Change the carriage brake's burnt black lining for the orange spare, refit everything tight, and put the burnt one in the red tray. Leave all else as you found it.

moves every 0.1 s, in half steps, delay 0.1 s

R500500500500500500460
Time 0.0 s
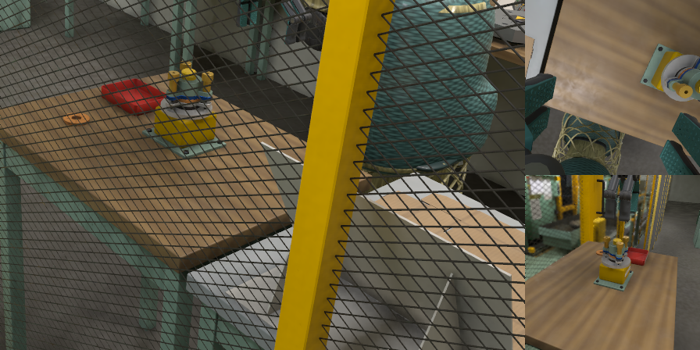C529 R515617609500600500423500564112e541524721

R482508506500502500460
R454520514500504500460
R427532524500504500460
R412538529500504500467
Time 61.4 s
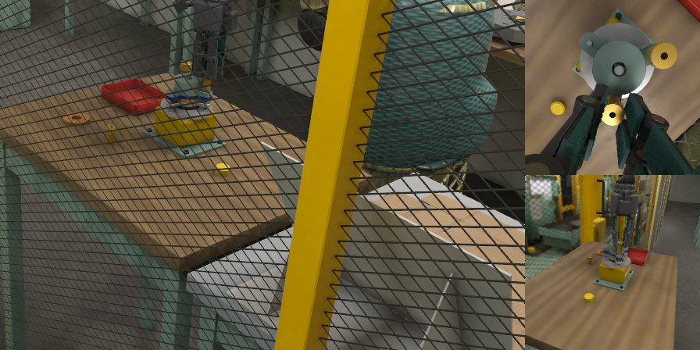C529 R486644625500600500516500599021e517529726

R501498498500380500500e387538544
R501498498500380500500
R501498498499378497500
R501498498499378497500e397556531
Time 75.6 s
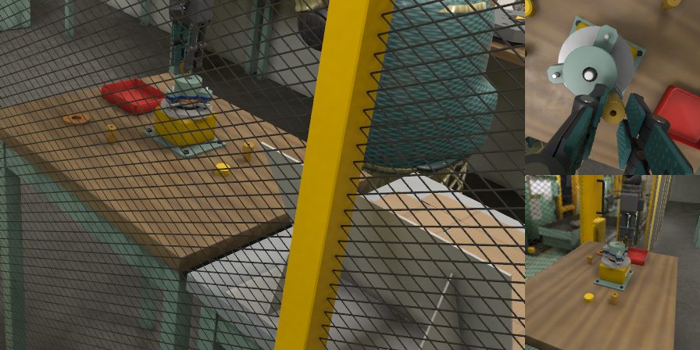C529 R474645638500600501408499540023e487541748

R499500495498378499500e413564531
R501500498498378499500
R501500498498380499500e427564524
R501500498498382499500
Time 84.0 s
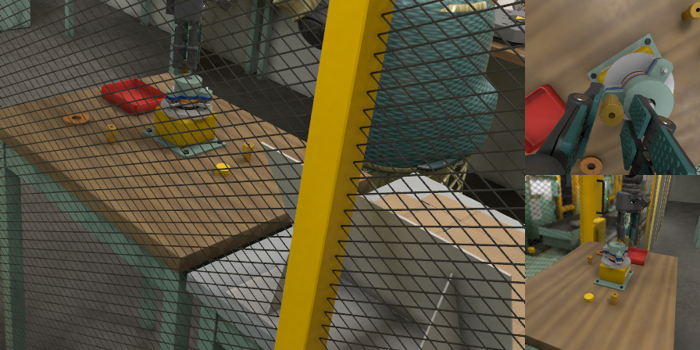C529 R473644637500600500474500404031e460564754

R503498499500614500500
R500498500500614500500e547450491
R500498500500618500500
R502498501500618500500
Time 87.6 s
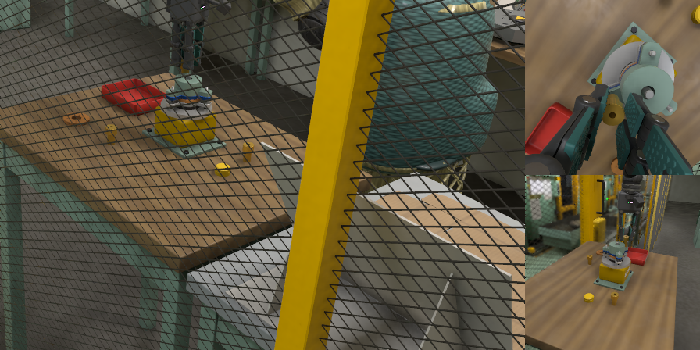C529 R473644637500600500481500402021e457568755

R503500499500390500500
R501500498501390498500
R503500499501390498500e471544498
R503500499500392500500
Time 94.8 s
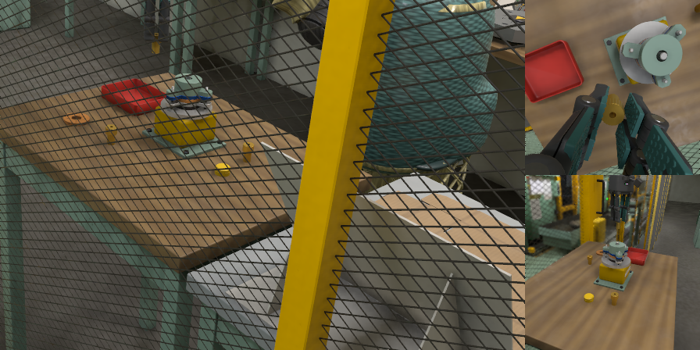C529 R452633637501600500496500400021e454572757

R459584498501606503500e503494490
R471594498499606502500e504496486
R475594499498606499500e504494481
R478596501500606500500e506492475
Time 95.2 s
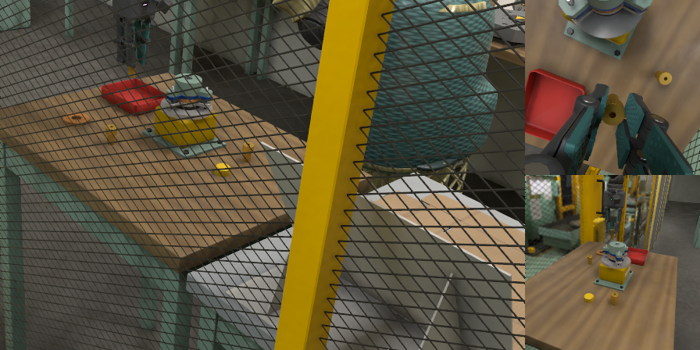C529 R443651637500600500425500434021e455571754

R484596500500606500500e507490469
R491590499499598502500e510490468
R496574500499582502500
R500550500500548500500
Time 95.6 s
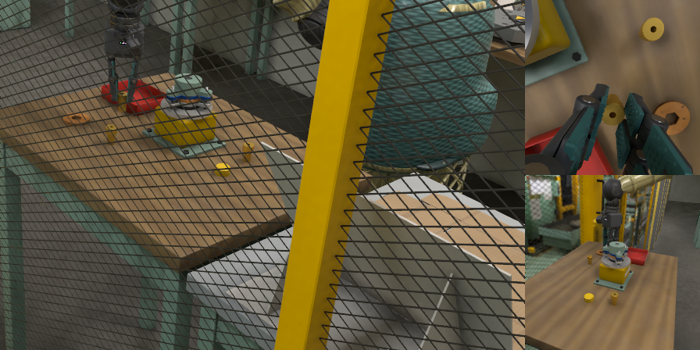C529 R440671637500600500400500503021e457569747

R502528501
R502512501
hold
hold
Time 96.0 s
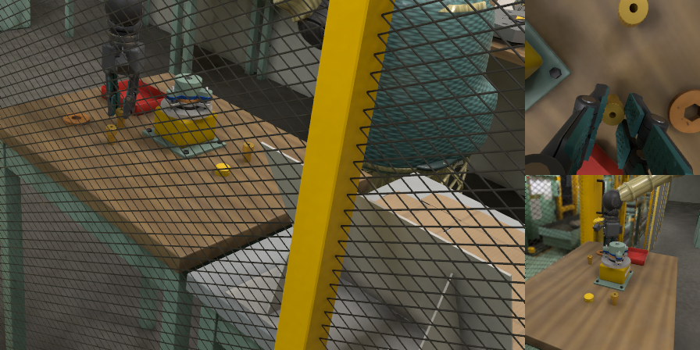C529 R440677637500600500401500516021e457569745

R501502498500500500515
R501502498500500500513
hold
hold
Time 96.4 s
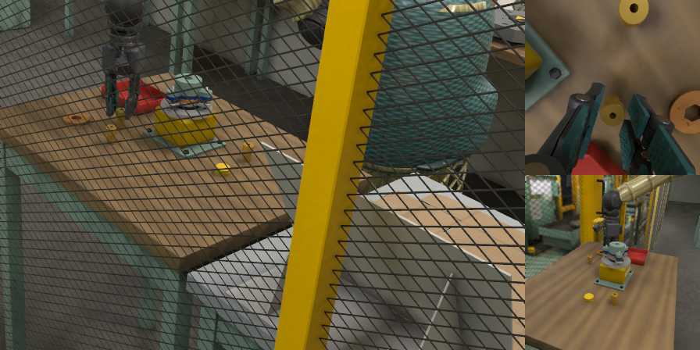C529 R440677637500600501401500516034e457569745

hold
hold
R500484500
R502458501
R504428500499502502500e513480522
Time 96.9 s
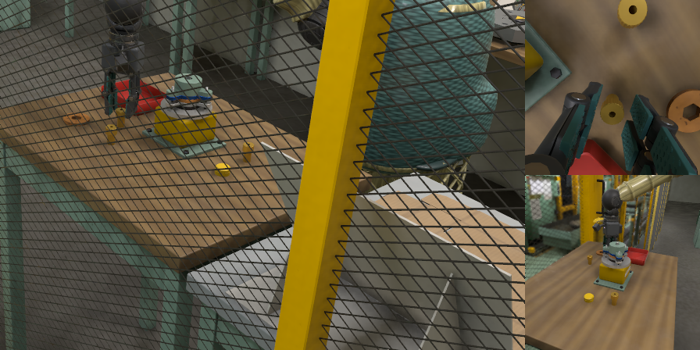C529 R440673637500600500401500516034e458568746

R507404500500504500500e519474523
R511394497500504500540e525468520
R522392495500504500540e531464514
R542408488500504500540e533462504
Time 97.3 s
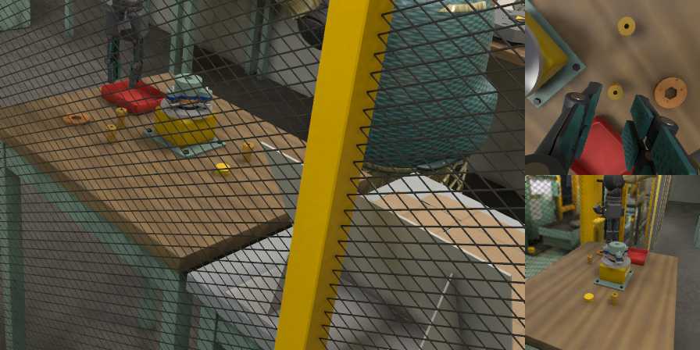C529 R442652637500600500402500519050e463561751

R571436480501504498540e536462491
R593464474501502498521e536466480
R604484472502502501500e537468473
R605496473500504500500e535470470
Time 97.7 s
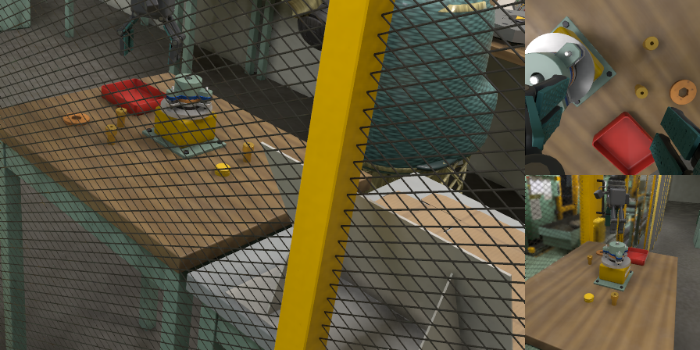C529 R460642632500600500402500522095e471553748

R606502471500504500500e535472465
R587512476501504498500
R557528483
R527530493499502497500
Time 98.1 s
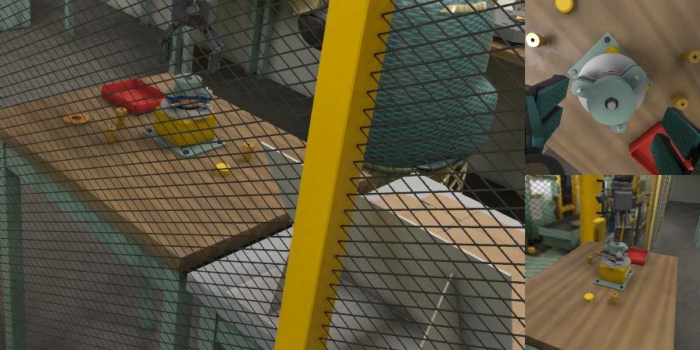C529 R479645627499600501403499524095e477549740

hold
R502502501
hold
hold
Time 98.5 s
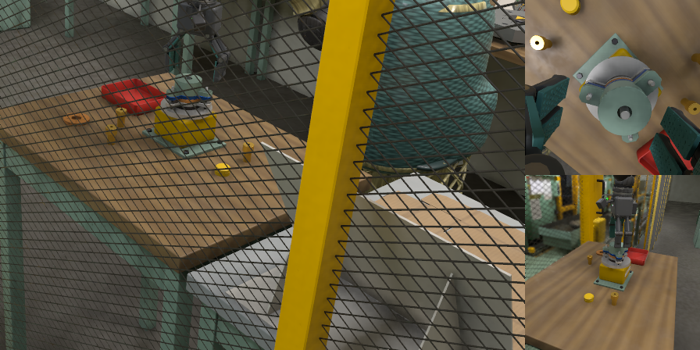C529 R480647627500600500403500525095e477549740

R501518498
R501536498
R499548497
R500550500e488512486
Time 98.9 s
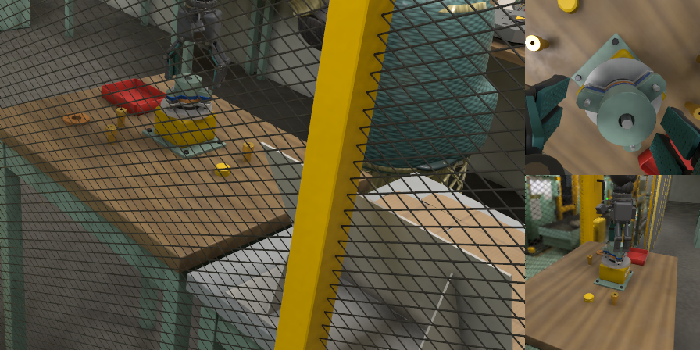C529 R480653626500600500403500525095e476550737

R500544500e488512488
R500536500e492510490
R500526500e495506492
R500514500e498502496
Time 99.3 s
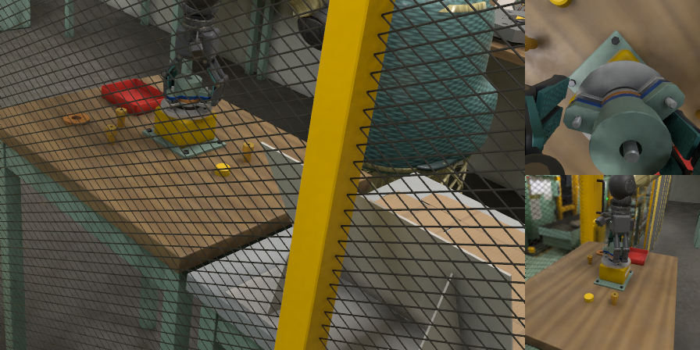C529 R480662626500600500403500525095e474552735

R502506501e498500499
hold
hold
R500498500499500502475
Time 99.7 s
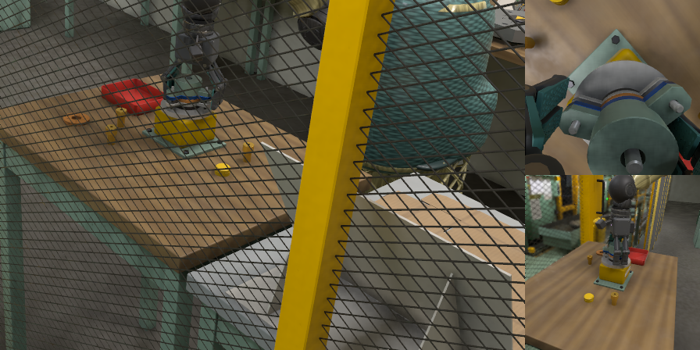C529 R480662627500600500403500525095e474552735

hold
hold
hold
hold
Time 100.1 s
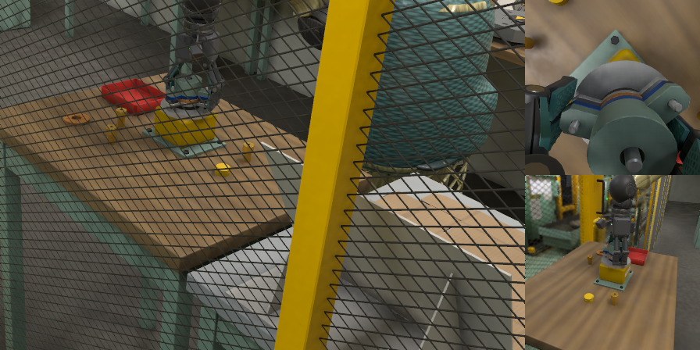C529 R480662627500600500403500525082e474552735

hold
R501490498
R501480498
R501468498
R503458499
R502456501e506492513
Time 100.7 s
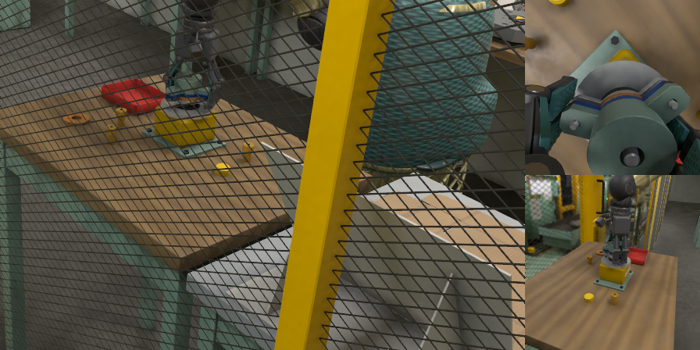C529 R479659626500600500403500525082e475551736

R500460500
R500454500
R503452499
R503452499
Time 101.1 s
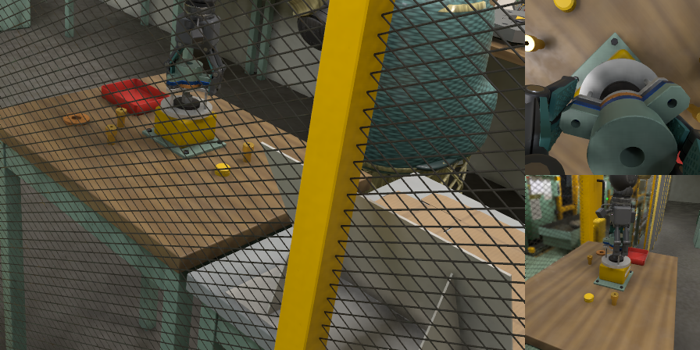C529 R479651626500600500403500525082e476549739

R501456498
R498454487
R498454473e506500483
R494466447
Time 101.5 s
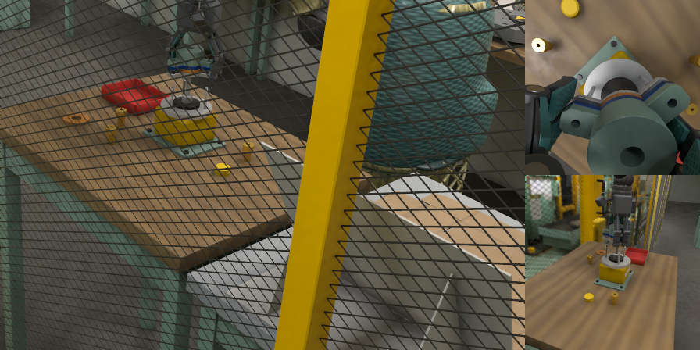C529 R479643625500600500403500525082e478548738

R489482426
R486494412
R485498409
R487502410e502528415
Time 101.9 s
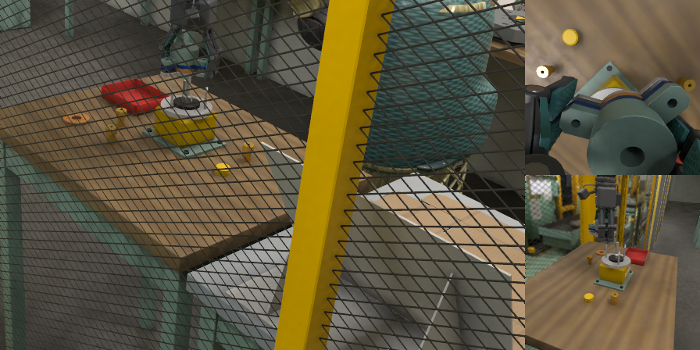C529 R476641608500600500403500525082e480551722

R487510413e501532417
R487532424
R490552440
R492568455
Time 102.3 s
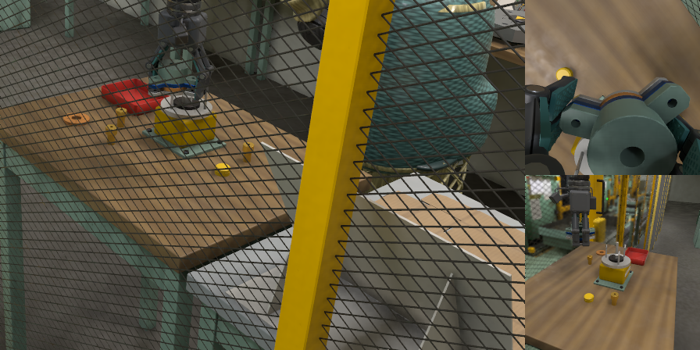C529 R473647591500600501403500525082e479559705

R494578464
R494582468e489542453
R495580469
R496578472
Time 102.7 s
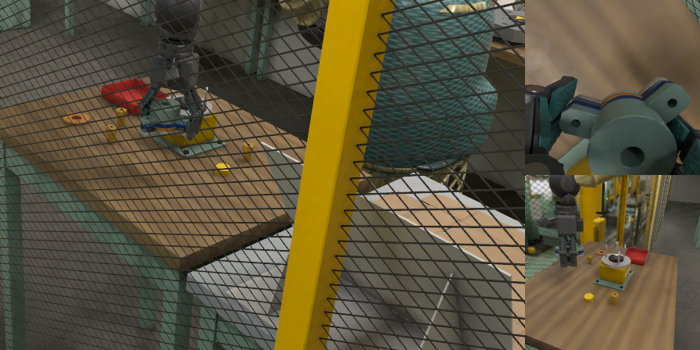C529 R472665582500600500403500525082e477568694

R497576475
R498564485
R499550495e491526480
R499530502e491516492
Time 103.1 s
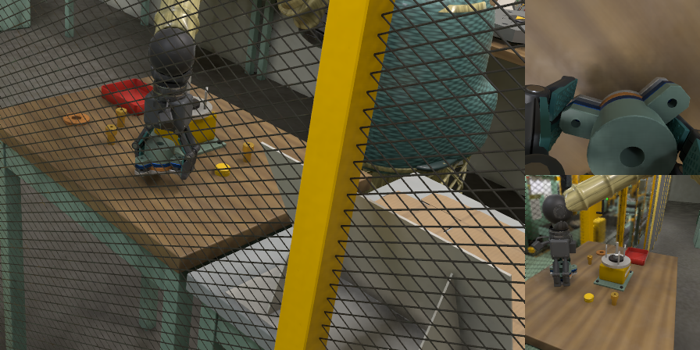C529 R471682577500600500403500525082e476576687

R501514503
R501500503
R502500501500500500500
hold
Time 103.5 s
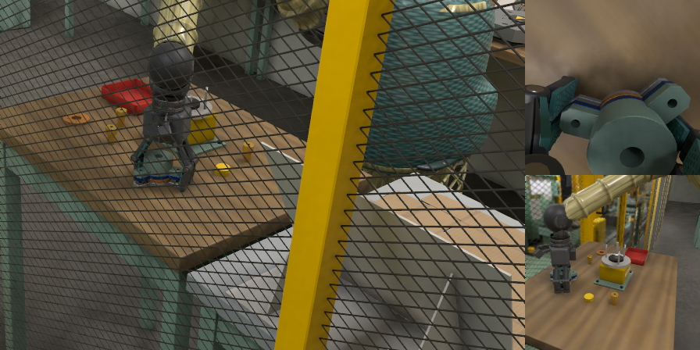C529 R471686578500600500403500525082e475577687

hold
R500492500
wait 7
R502500501500500500514
R502502501500500500513
R502506501
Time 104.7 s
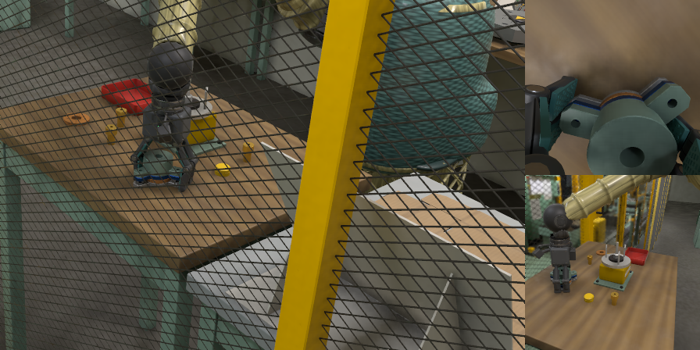C529 R471686578500600500403500525082e476577686

hold
R502506501
hold
hold
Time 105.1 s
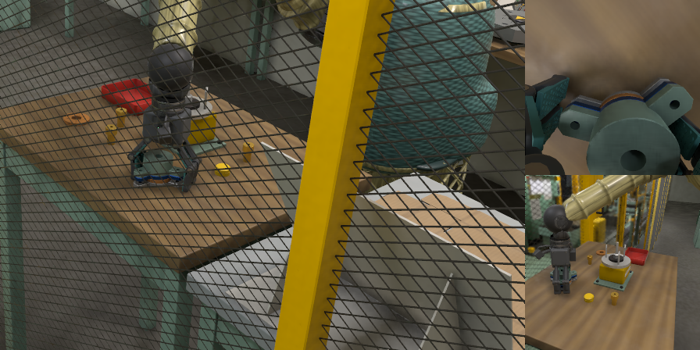C529 R471686578500600500403500525095e475577686

hold
R500494500
R500476500
R502454501
R502428501500502500500
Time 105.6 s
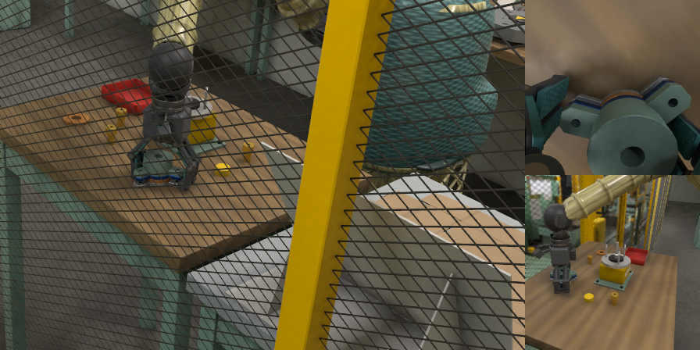C529 R471683578500600500403500525095e476575688

R501410505500504500500e511466525
R502404520502508501500e510458537
R503404534502514501474e513450548
R504406547500518500500
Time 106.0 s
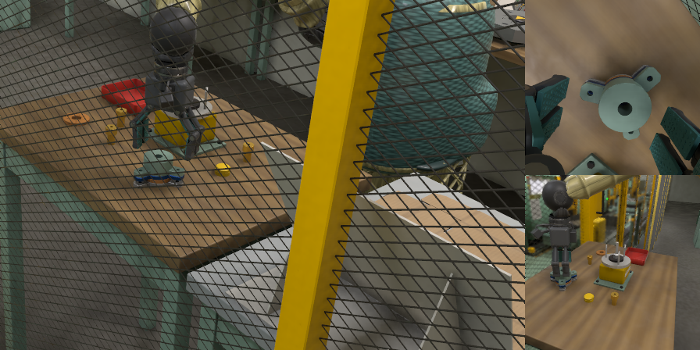C529 R471665580500600500404500529094e479566695

R505412557500518500500
R503420568501516498500
R504430575501516498500
R505452587503518499500e505458585
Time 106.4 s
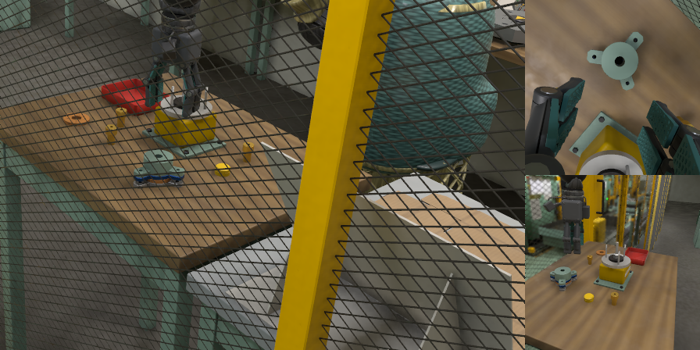C529 R472646593500600499409500541069e482554711

R508472598503518499500e501462592
R505490604500518500500e501468594
R505502599500516500500e501474587
R505520580503516499500
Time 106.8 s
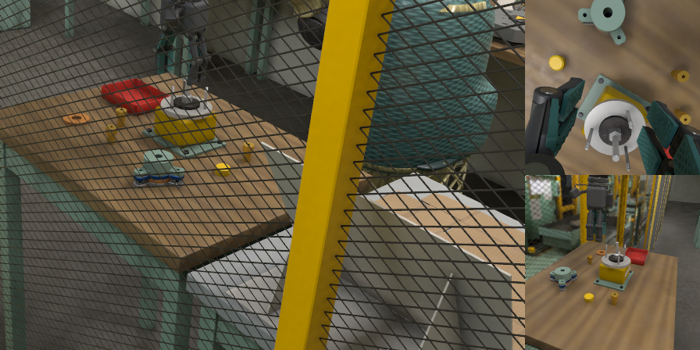C529 R473641614500600499415500553069e482547731

R503534553503516499500
R502538524
R502530508
hold
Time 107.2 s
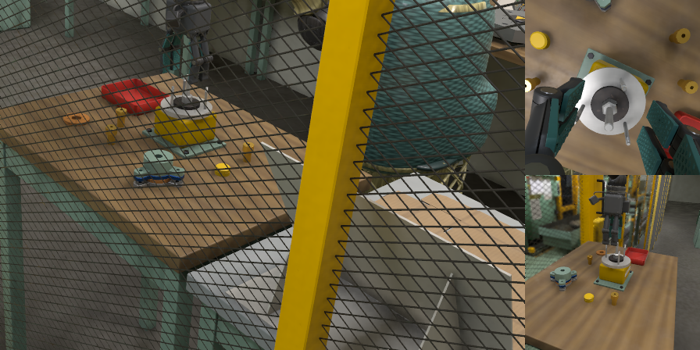C529 R474647624500600500420500560069e482546735

R500504500
R502500501
hold
hold
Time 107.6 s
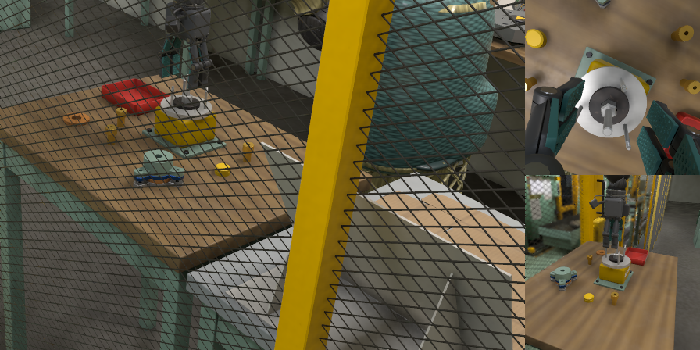C529 R474649624500600500420500560069e482546735

R501502498
R500516500
R500532500
R500544500e487514487
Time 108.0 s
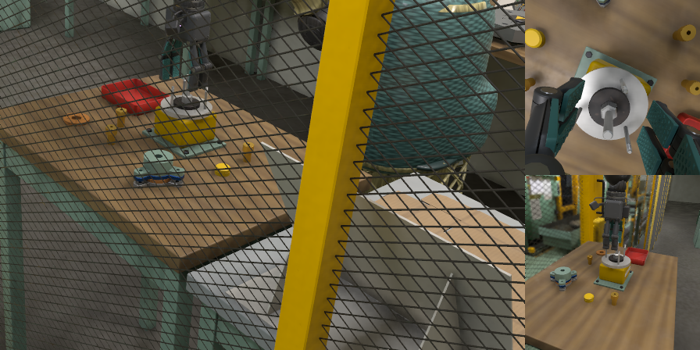C529 R474652624500600500420500560069e482546734

R501548498e485514486
R500544500e488512486
R500536500
R502524501
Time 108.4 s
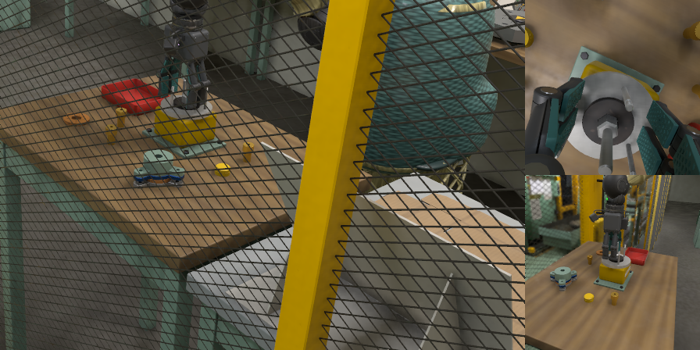C529 R474662624500600500420500560069e479549731

R500514500
hold
hold
R500500500500502500477
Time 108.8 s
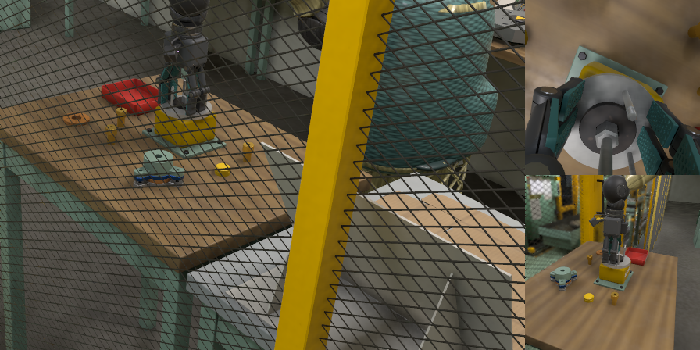C529 R474664624500600500420500560069e479549730

hold
R500500500500500500500
hold
hold
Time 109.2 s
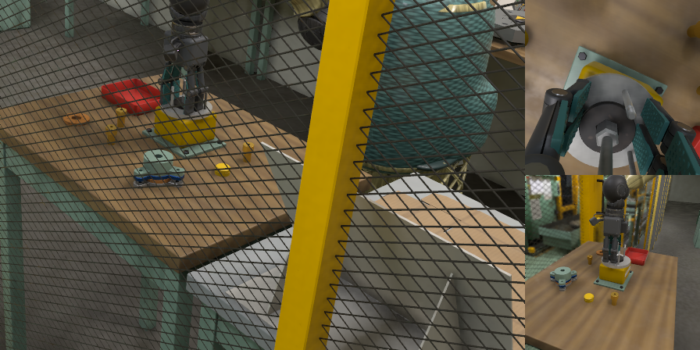C529 R474663624500600500420500560057e479549730

hold
R502480501
R502454501
R503422499e512484526
R501408503e514484532
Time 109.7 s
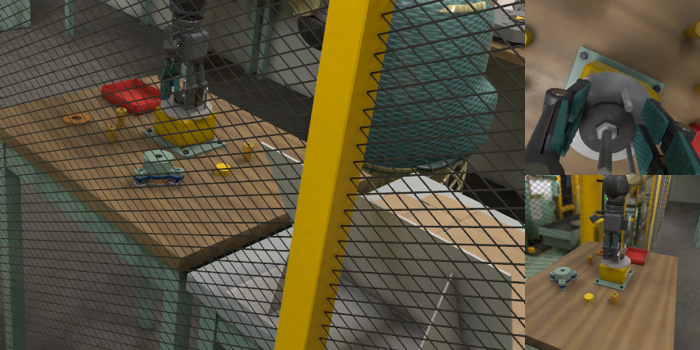C529 R474657624500600500420500560057e481547734

R489416514e511484540
R479436531500502500500e504488547
R460466558500506500500e492498563
R444490581e483506578
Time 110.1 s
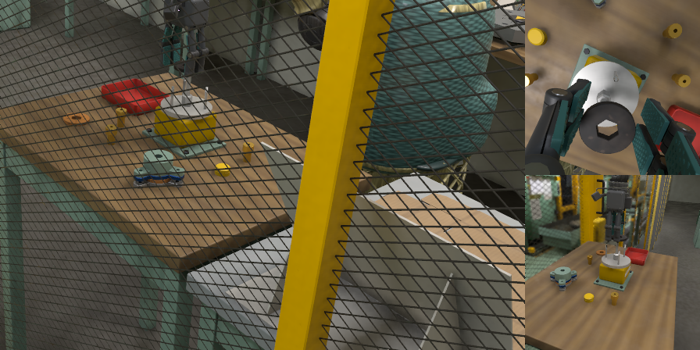C529 R471641629500600499421500561057e482545745

R438506594501504498500e478512587
R440514592502504501500e478516583
R441532586502506501500e476522574
R445550579502506501500e476524563
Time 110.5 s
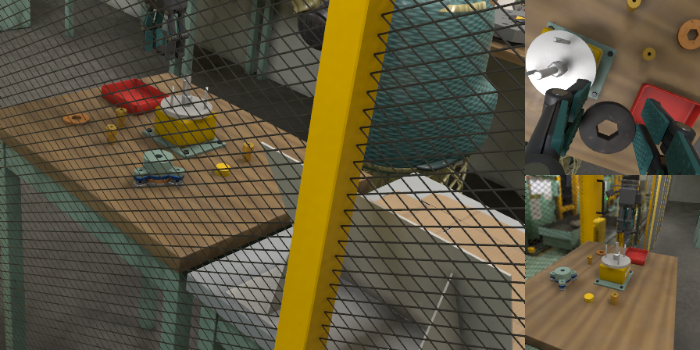C529 R458643648500600499423501564057e476548763

R451568573502504501500e474528550
R455576566502504501500e475530541
R459582559502506501500e475530534
R462582554e474528527
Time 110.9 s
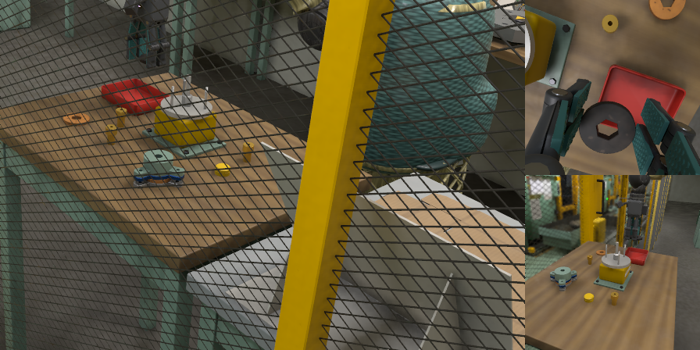C529 R447658663500600500425500567057e470555773

R474572538500504500500e480522514
R488556521500504500500e486514501
R497530505e493506496
Re498502496
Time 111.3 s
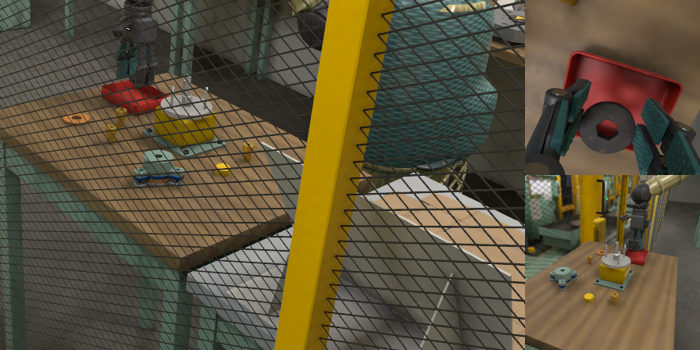C529 R442672671501600500428501569057e467559774

hold
hold
R500498500
hold
R500510500
